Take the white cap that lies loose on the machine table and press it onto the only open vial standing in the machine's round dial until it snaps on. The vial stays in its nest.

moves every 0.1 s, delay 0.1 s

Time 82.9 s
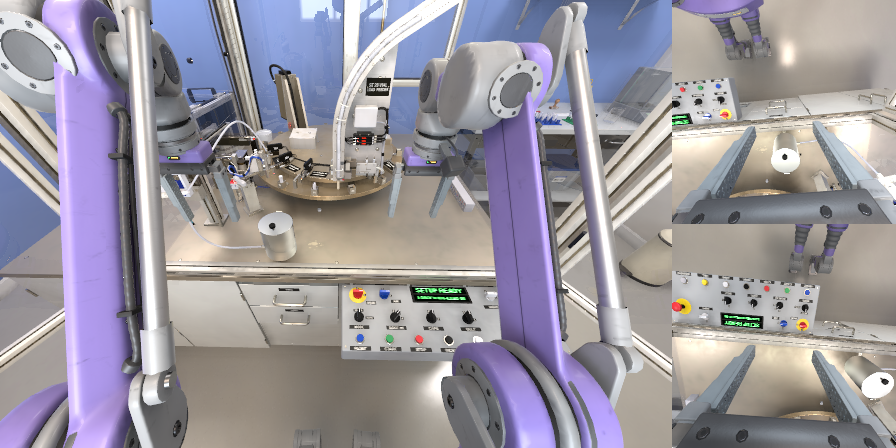C542 R543578350500600500400500501080e545562265 L441569337500600500400500501080e455558257

hold
R500498500e500498500 L500498500e500498500
R500492500e500492500 L500492500e500492500
R500484501e500483498 L500484501e500483499
R500477501e500477499 L500477501e500478500
R500472501e500477503 L500473501e500478504
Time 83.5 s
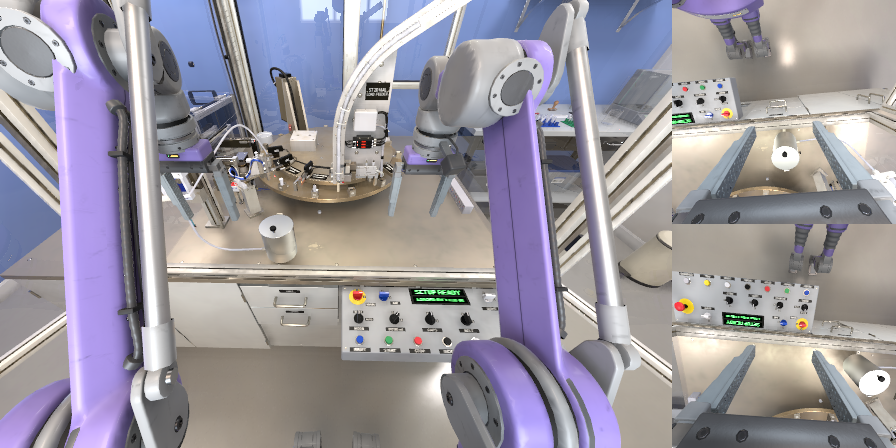C542 R543576350500600500400500501080e545562266 L441568337500600500400500501080e455558258

R500473501e500475500 L500474501e500476501
R500476501e500471494 L500476501e501474496
R500477500501500500500e501468490 L500477500501500500500e502472492
R500479500e501468487 L500479500e503471489
R500480500e501468489 L500480500e503472490
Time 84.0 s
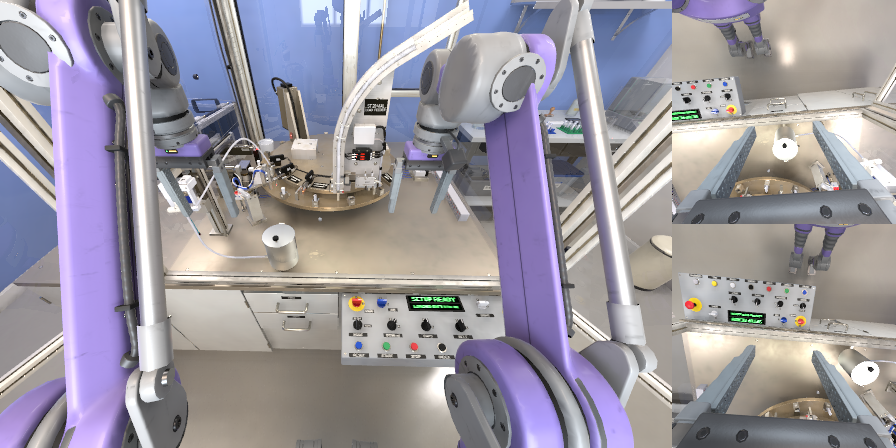C542 R543575351500600501400500501080e546559264 L441567338500600501400500501080e455556256

R500481501e501469489 L500481501e503472491
R500482501e501469489 L500482501e503472490
R500487500499500500500e501469486 L500487500e504472487
R500495498e501476487 L500494498499500500500e503479487
hold
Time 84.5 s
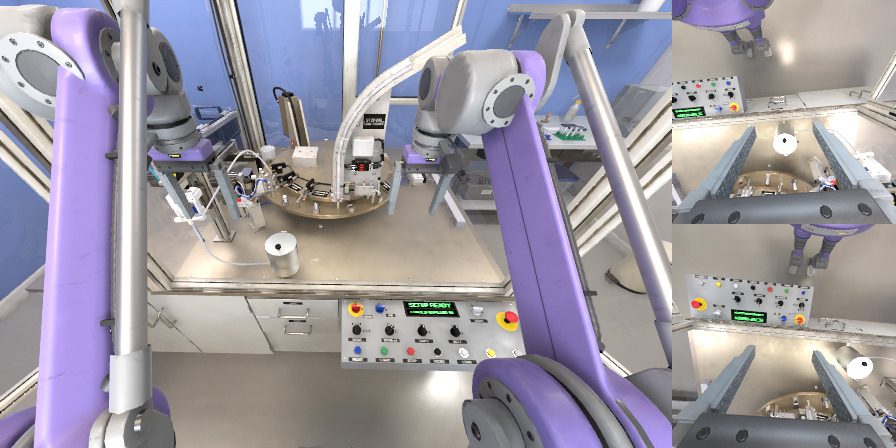C542 R543578351500600501400500501080e546554258 L441570338500600501400500501080e457553250

R500502499 L500502499
hold
hold
hold
L503507510501500500500
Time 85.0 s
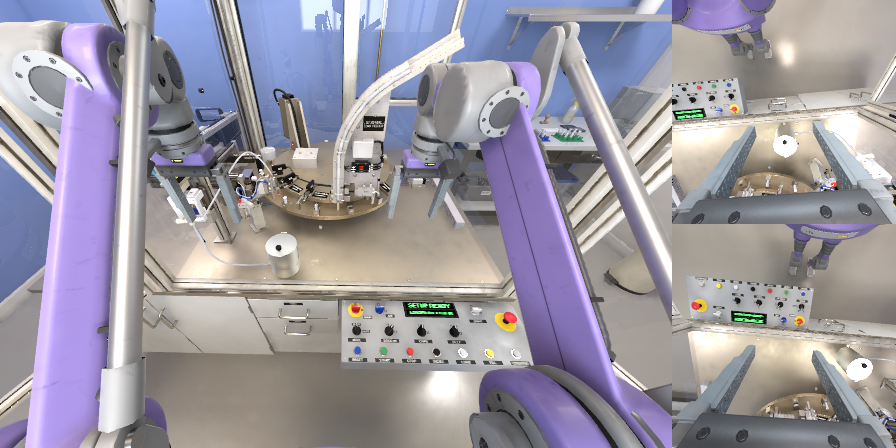C542 R543579351500600500400500501080e546554258 L441571338500600500400500501080e457553250

L507515515502500500493
L511522520504500500500
L513528526506500500488
L515534533508500500500
L517537536509500500494
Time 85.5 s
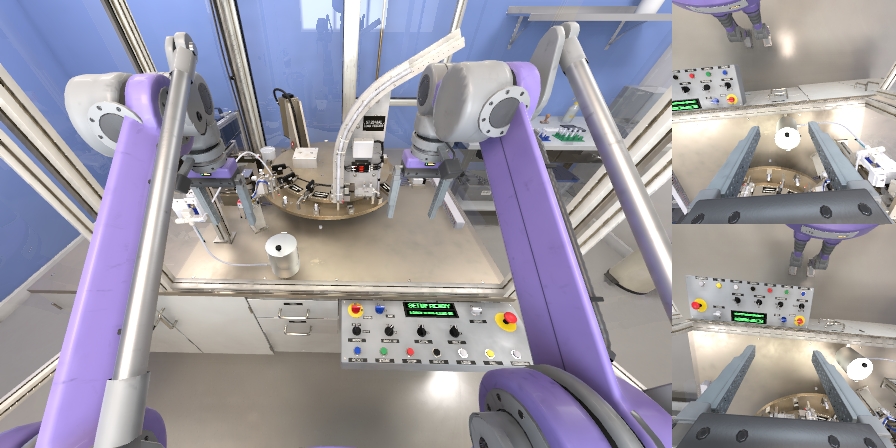C542 R543579351500600500400500501080e546554257 L447585351500600509400500501068e458552248

L517537537509500500500
L517537536510500499495
L516537537511500499500
L516537537511500500494
L516537538511500500500
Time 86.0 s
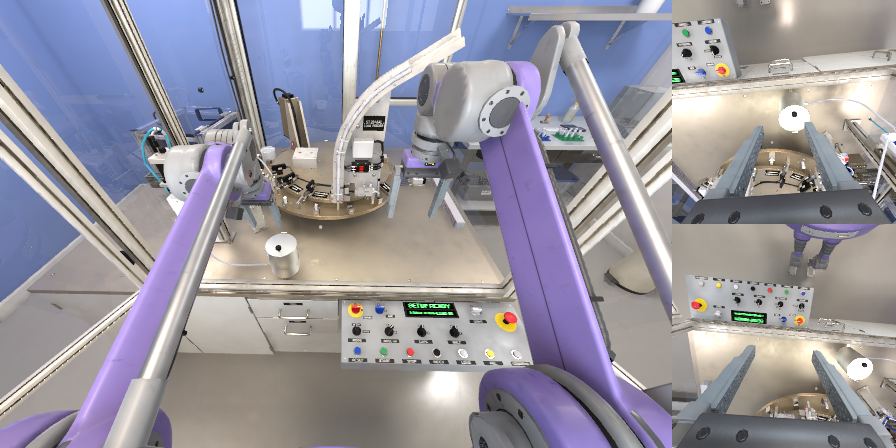C542 R543579351500600500400500501080e546554257 L456606371500596527400499501051e458553250

L517537538512500499495
L516537538512500499500
L515537537512500500495
L514536537512499500500
L515536538512500500494
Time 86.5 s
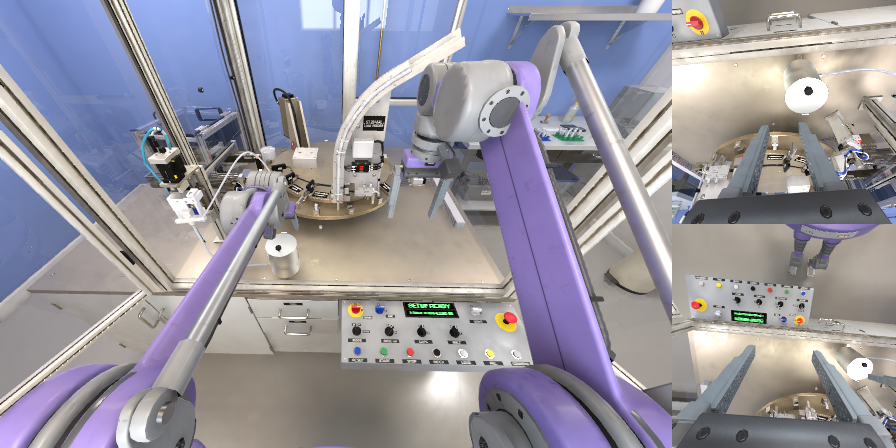C542 R543579351500600500400500501080e546554257 L464626392500588548400500500041e459554259

L514536538512500500500
L514536538512500500497
L513536538511500499500
L513536538511500499500
L513536538511500500500
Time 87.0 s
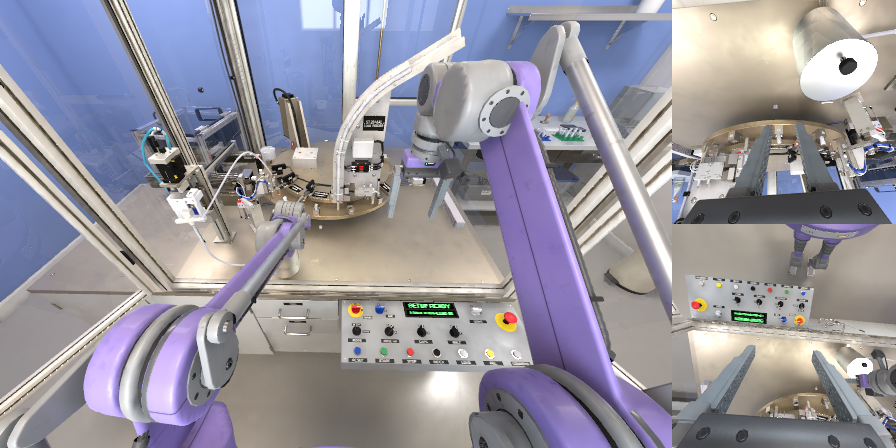C542 R543579351500600500400500501080e546554257 L472646413500576566400500500032e462561277

L512536538510500500500
L511536539509500500500
L510536539509500500500
L510536538508500500500
L509536538507500500500
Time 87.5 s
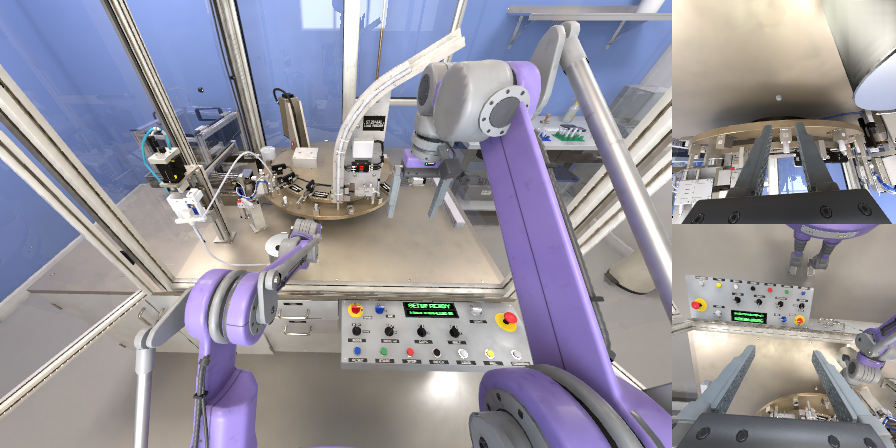C542 R543579351500600500400500501080e546554257 L478667434500563578400500500032e466577299

L508536538505500500500
L506535537503500500500
L504532534
L503528530
L502523525
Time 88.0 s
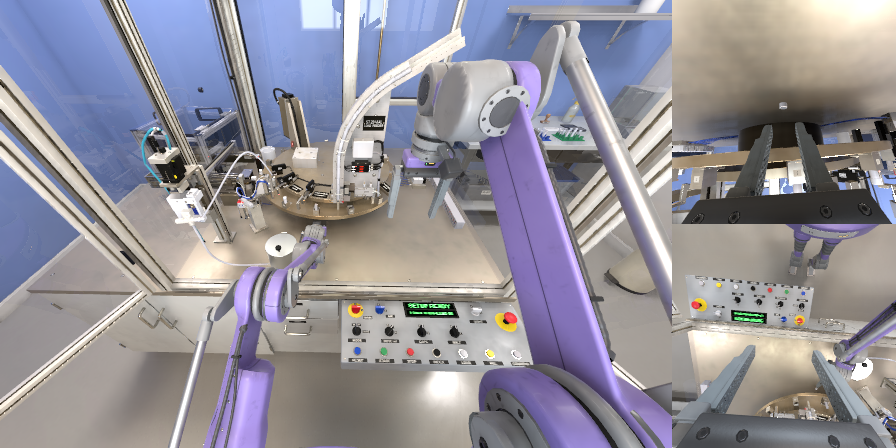C542 R543579351500600500400500501080e546554257 L481685453500559581400500500032e468600314

L501519520
L500514516
L500510512
L500505506
hold
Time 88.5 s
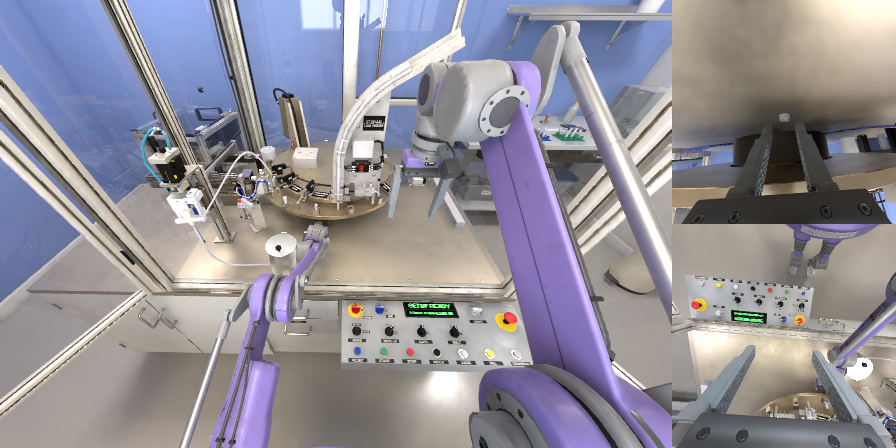C542 R543579351500600500400500501080e546554257 L481692461500559581400500500032e469612319

hold
L500504506500500500497
L499509513
L499510516
L499508514500500500496
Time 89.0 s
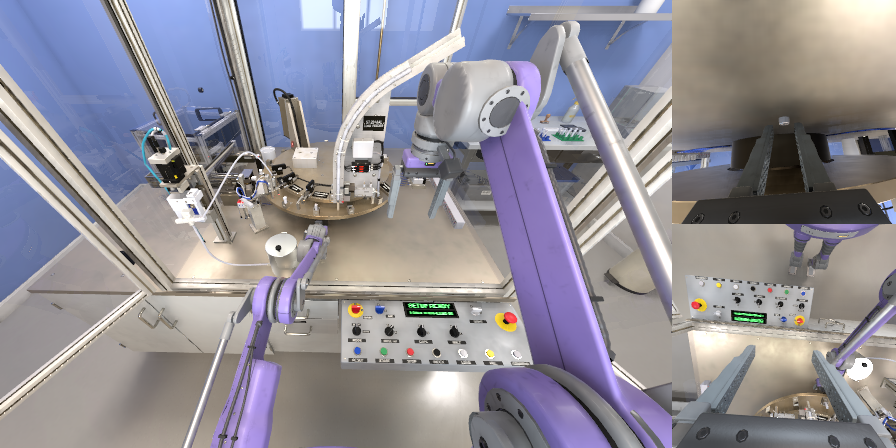C542 R543579351500600500400500501080e546554257 L480695466500559581400500500029e469619321

L500506510
L500504506
L500502503
hold
hold
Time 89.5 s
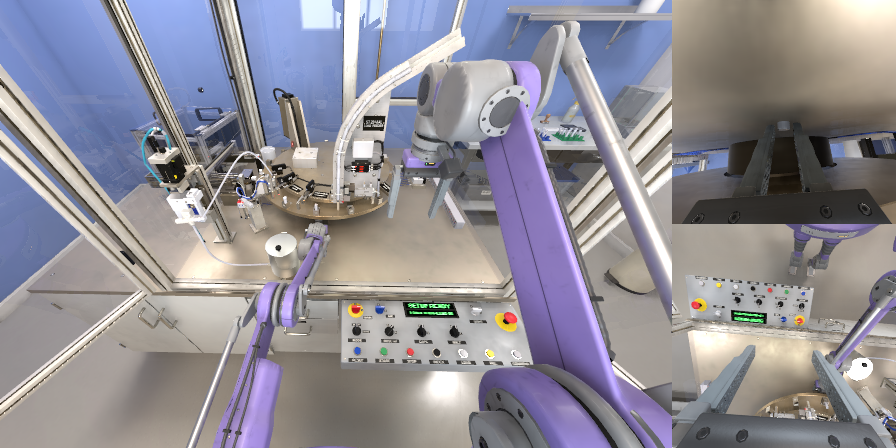C542 R543579351500600500400500501080e546554257 L480697469500559581400500500025e468625322

L500500500500500500496
hold
hold
L500500500500500500496
hold
L500500500500500500496
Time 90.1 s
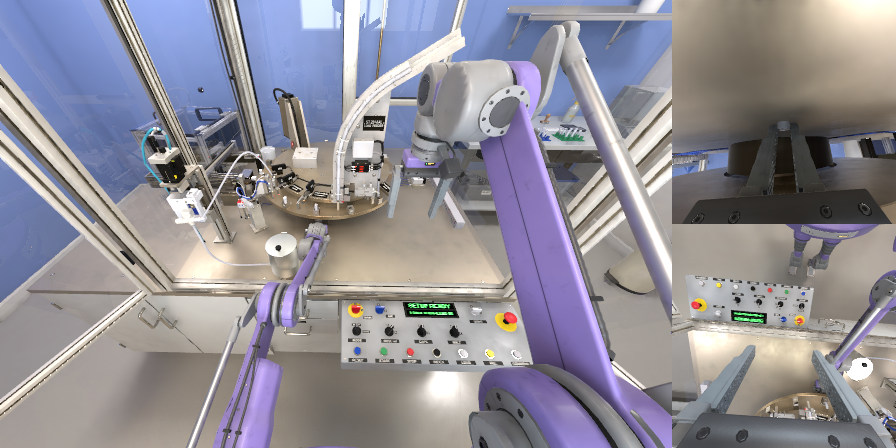C542 R543579351500600500400500501080e546554257 L480697469500559581400500500017e468625322

hold
L500500500500500500496
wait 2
L500496492
L500490482
L499482474
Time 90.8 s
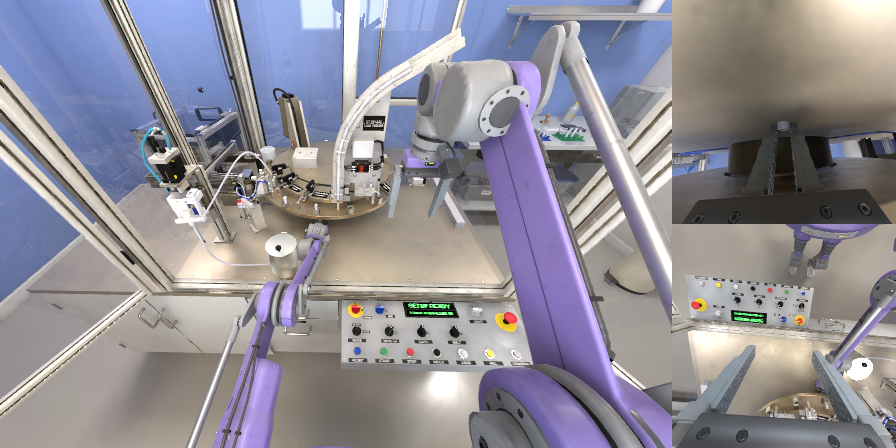C542 R543579351500600500400500501080e546554257 L480696466500559581400500500016e469618321

L499476469500500500500
L498467468502501500500
L498459471505502499500
L497453477507503499500
L497450485508504500500
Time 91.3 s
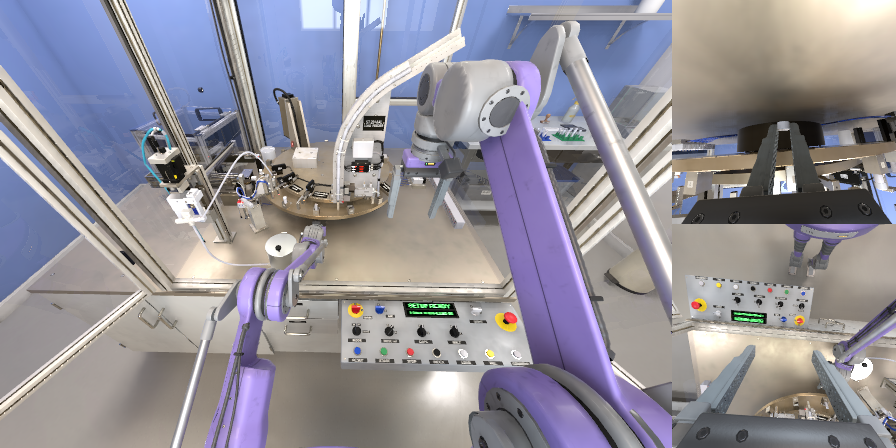C542 R543579351500600500400500501080e546554257 L479678451502555584400500502016e467592310

L497450496508504500500
L496453505508504499500
L496462515508504499500
L497472522507503499500
L499483525505502500500
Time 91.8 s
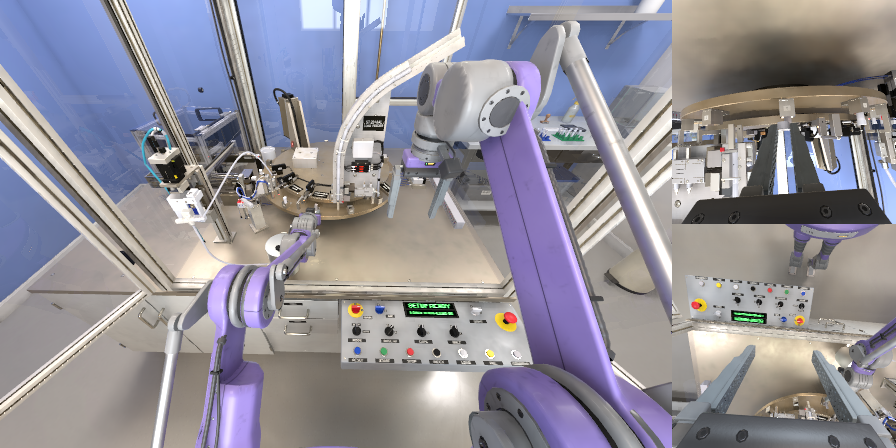C542 R543579351500600500400500501080e546554258 L478654452509542590400500509016e464584305

L499492523504502500500
L499498517
L499499512
L500500506501500500500
hold
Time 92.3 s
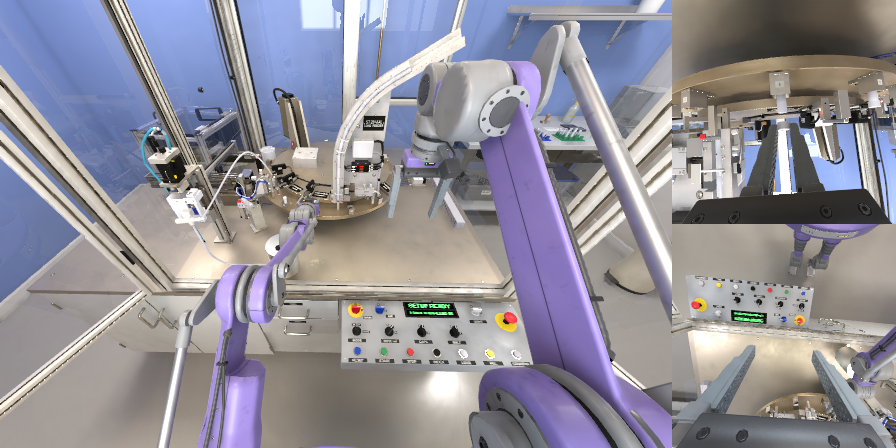C542 R543579351500600500400500501080e546554257 L477651462511538592401500512016e463590309

hold
hold
L501504500500500500492
L502508500
L501508501
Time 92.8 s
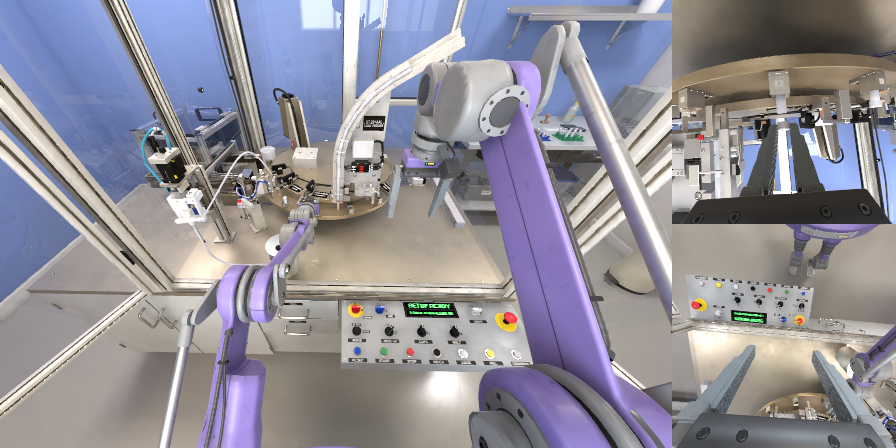C542 R543579351500600500400500501080e546554257 L477652462511537592401500512016e464590310

L500506501
L500504500
L500503501
L500502503
L500501505499500500500
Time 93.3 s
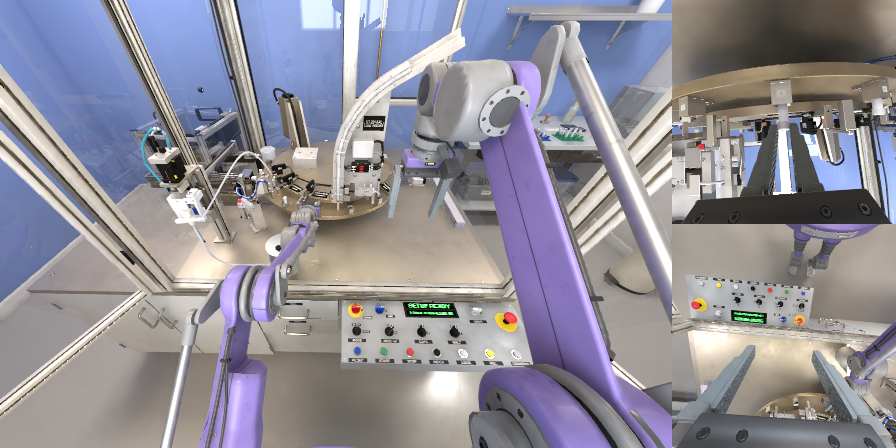C542 R543579351500600500400500501080e546554257 L478655463511537592401500512016e464592311

L501501505496500500500
L501501505492500501500
L501501505489500502500
L501501505488500502500
L501502506488500501500
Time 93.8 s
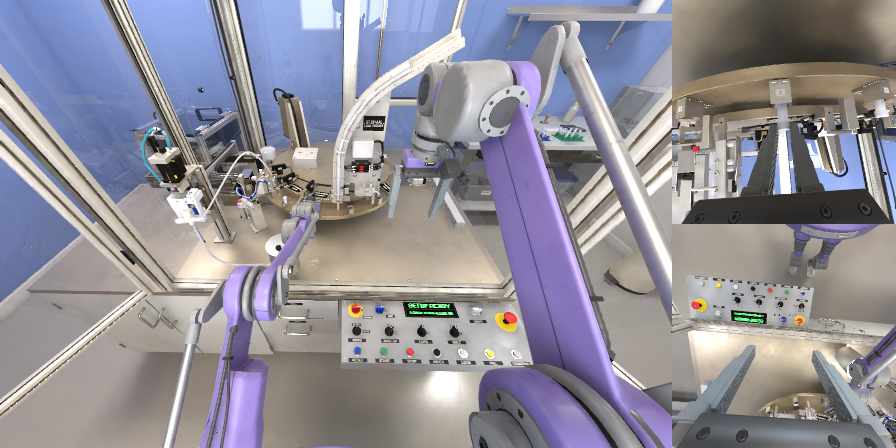C542 R543579351500600500400500501080e546554258 L478655465510550586401500511016e464595313

L501502505489500501500
L501502501
L501502498501500500500
L500501498
hold
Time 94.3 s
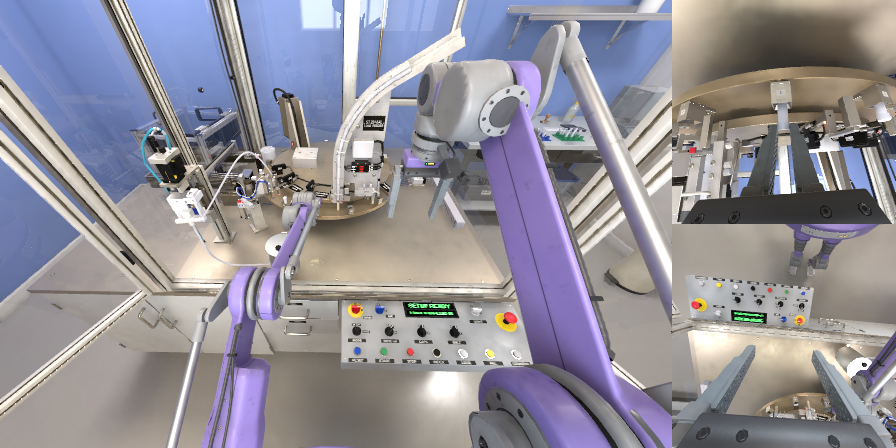C542 R543579351500600500400500501080e546554257 L478656464509559580401500511016e464596313

hold
hold
hold
hold
L500502498501500500500
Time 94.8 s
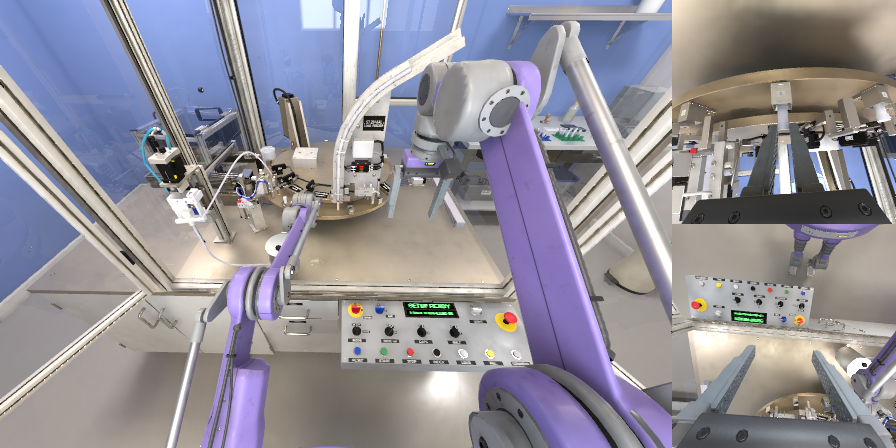C542 R543579351500600500400500501080e546554257 L478656464509559580401500511016e464596313

L500503497502500500500
L500504498
L500505498
L500507499
L500508500
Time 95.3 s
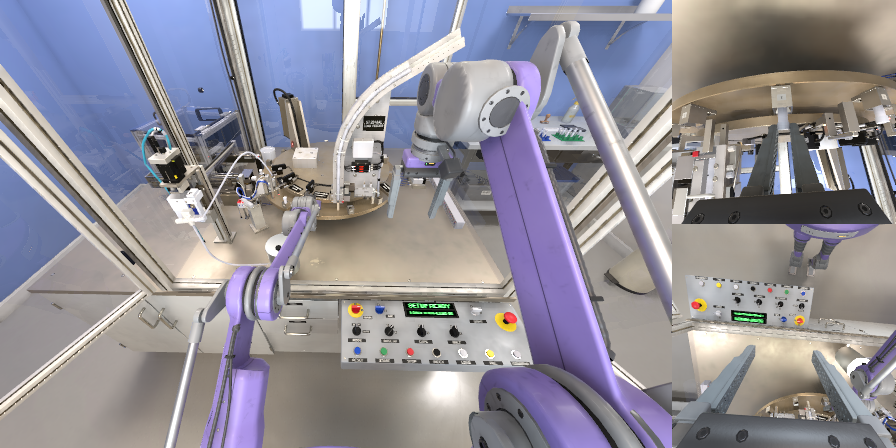C542 R543579351500600500400500501080e546554258 L478657464509557582401499511016e464595313

L500509501
L500509502
hold
hold
hold
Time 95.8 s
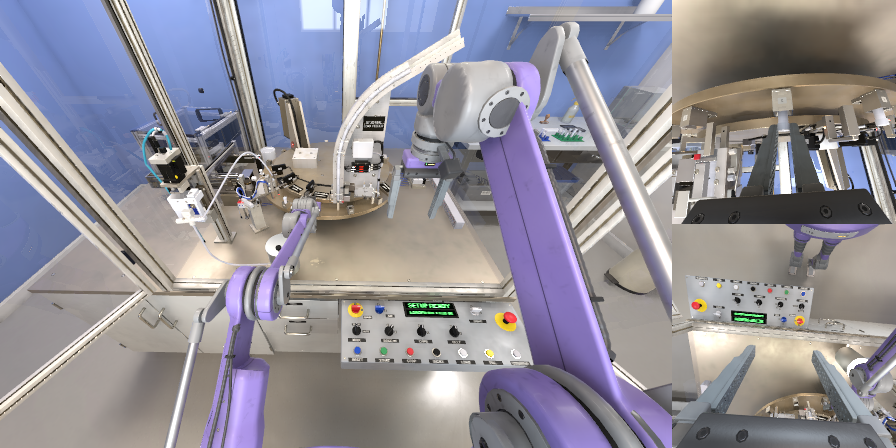C542 R543579351500600501400500501080e546554258 L478658464509556582401499511016e464595313

hold
hold
L500504502
L500501502498500500514
L500500502
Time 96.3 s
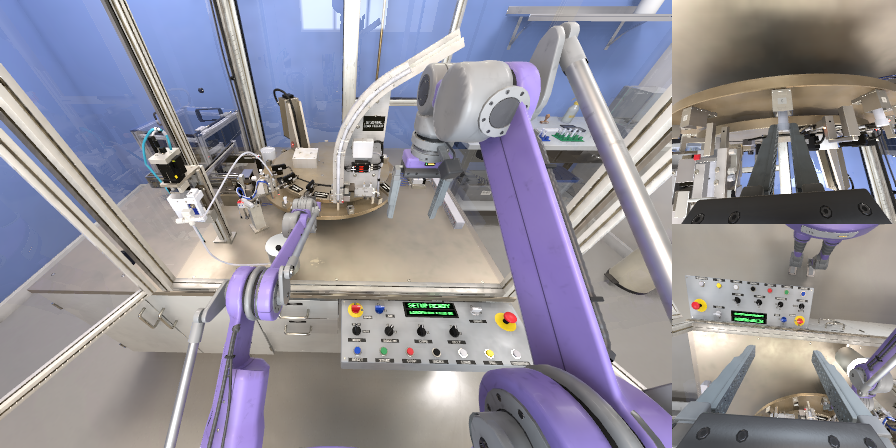C542 R543579351500600500400500501080e546554258 L478658463509557582401500511016e464595313

hold
hold
L500499499
L499492497
L499483493500500500506
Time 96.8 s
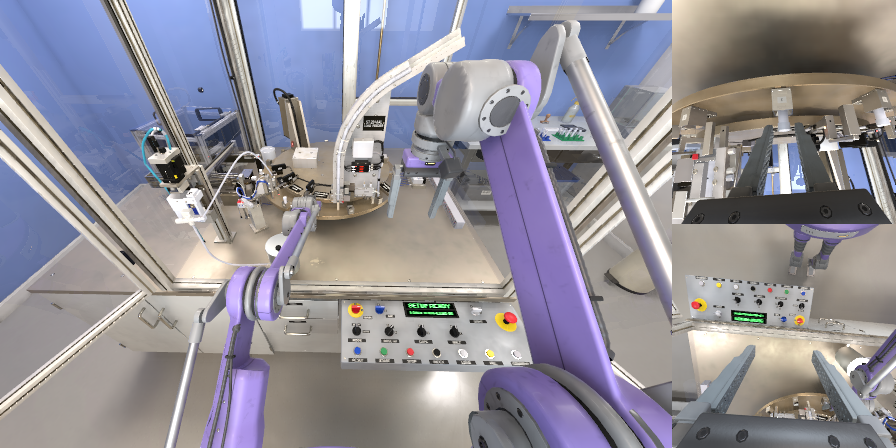C542 R543579351500600500400500501080e546554257 L478657463509557581401500511030e464594312

L498477486
L498474480500500500508
L497477478
L497482480500500500504
L498487484
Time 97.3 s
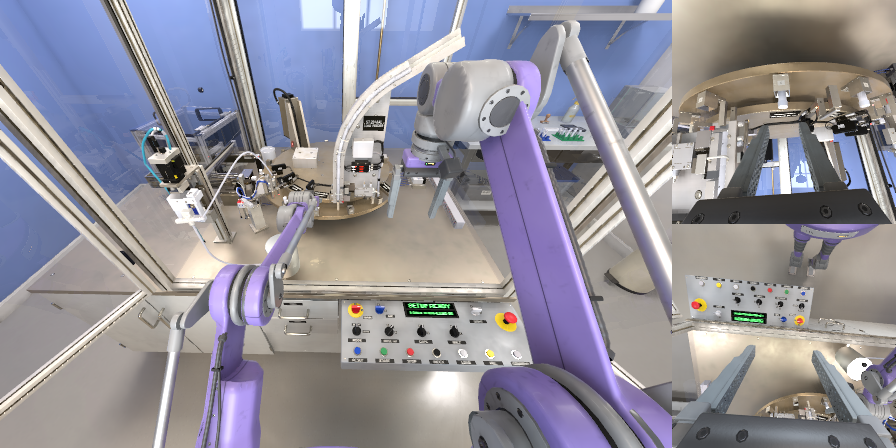C542 R543579351500600500400500501080e546554258 L477645454509557581401500511046e463581303

L499491488
L499496493
hold
L500500500
hold
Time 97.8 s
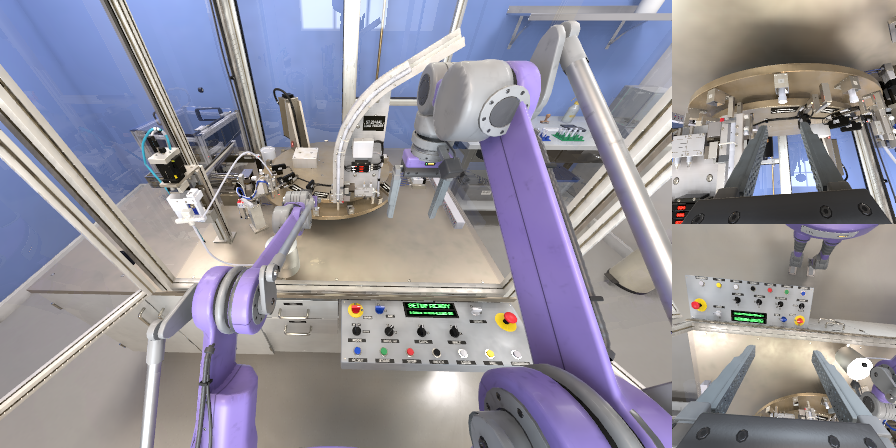C542 R543579351500600500400500501080e546554257 L476641450509557581401500511046e463578300

hold
hold
hold
hold
hold
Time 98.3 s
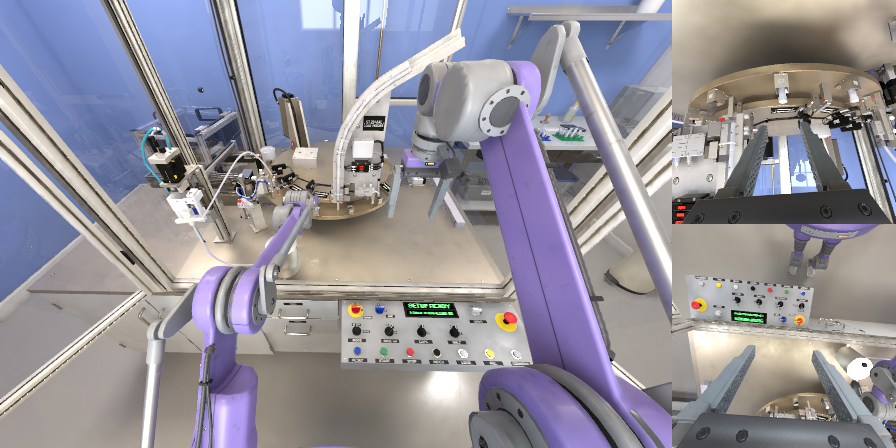C542 R543579351500600500400500501080e546554257 L476641450509557581401500511046e463578300

hold
hold
hold
hold
hold
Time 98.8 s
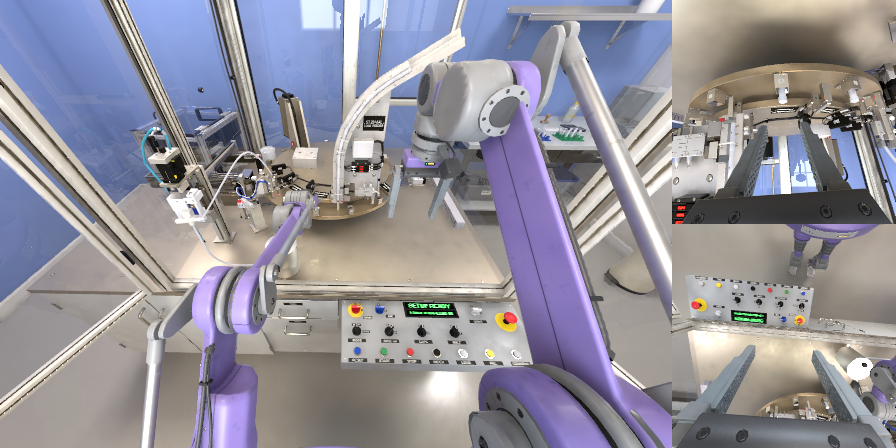C542 R543579351500600500400500501080e546554257 L476641450509557581401500511046e463578300

hold
hold
hold
hold
hold
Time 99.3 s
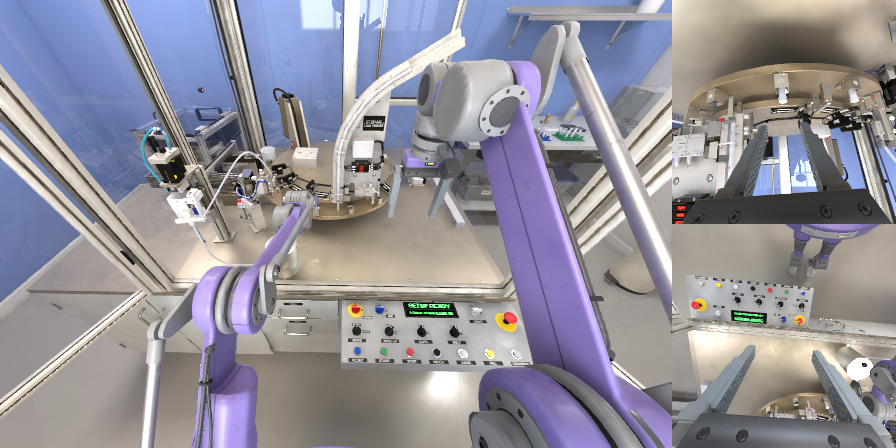C542 R543579351500600500400500501080e546554257 L476641450509557581401500511046e463578300

done
